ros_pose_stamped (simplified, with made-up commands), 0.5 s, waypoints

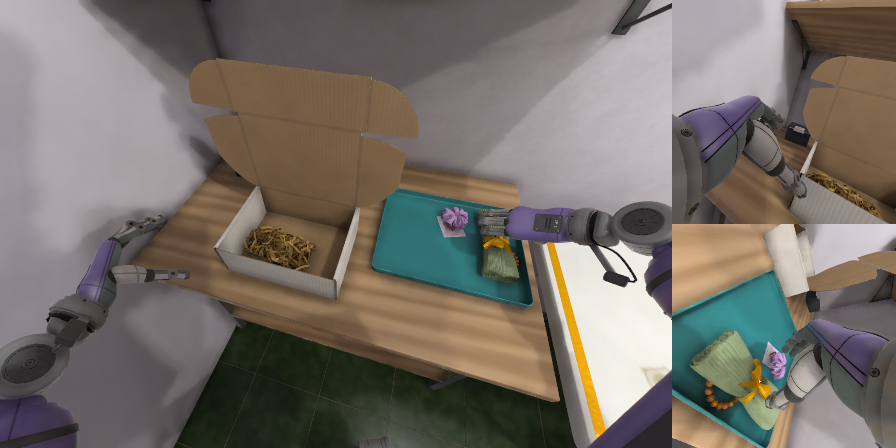R 443 -447 856, 53 -22 -82, 38 93 0, 74, tips 15 2 125, 21 91 125, 4 91 125, -13 91 122. L 461 255 926, 55 -67 -50, -83 -40 -39, 96, tips 15 12 123, 21 -106 124, 4 -106 125, -13 -107 122. Base. Head -9 52. Camera 151 -12 1332, 61 -9 -78, -15 -99 0
right_pose: {position: {x: 0.4432, y: -0.4471, z: 0.8560}, orientation: {x: 0.182, y: 0.936, z: -0.059, w: 0.295}}
right_gripper: {position: 0.0740}
right_thumb: {thumb_x: 0.0148, thumb_y: 0.0020, thumb_z: 0.1246}
right_index: {index_x: 0.0213, index_y: 0.0907, index_z: 0.1253}
right_middle: {middle_x: 0.0039, middle_y: 0.0913, middle_z: 0.1252}
right_ring: {ring_x: -0.0127, ring_y: 0.0914, ring_z: 0.1217}
left_pose: {position: {x: 0.4606, y: 0.2554, z: 0.9256}, orientation: {x: 0.677, y: -0.540, z: 0.490, w: 0.105}}
left_gripper: {position: 0.0960}
left_thumb: {thumb_x: 0.0150, thumb_y: 0.0120, thumb_z: 0.1231}
left_index: {index_x: 0.0211, index_y: -0.1056, index_z: 0.1242}
left_middle: {middle_x: 0.0040, middle_y: -0.1062, middle_z: 0.1253}
left_ring: {ring_x: -0.0126, ring_y: -0.1069, ring_z: 0.1215}
base: {forward: 0.0000, left: 0.0000, turn_left: 0.000}
head: {pan: -0.151, tilt: 0.901}

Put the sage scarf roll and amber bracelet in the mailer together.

right_pose: {position: {x: 0.4438, y: -0.4663, z: 0.8522}, orientation: {x: 0.207, y: 0.931, z: -0.066, w: 0.293}}
right_gripper: {position: 0.0742}
right_thumb: {thumb_x: 0.0148, thumb_y: 0.0027, thumb_z: 0.1246}
right_index: {index_x: 0.0213, index_y: 0.0909, index_z: 0.1253}
right_middle: {middle_x: 0.0040, middle_y: 0.0911, middle_z: 0.1251}
right_ring: {ring_x: -0.0127, ring_y: 0.0916, ring_z: 0.1217}
left_pose: {position: {x: 0.4607, y: 0.2555, z: 0.9254}, orientation: {x: 0.677, y: -0.539, z: 0.490, w: 0.105}}
base: {forward: -0.0001, left: 0.0000, turn_left: 0.000}
head: {pan: -0.149, tilt: 0.901}
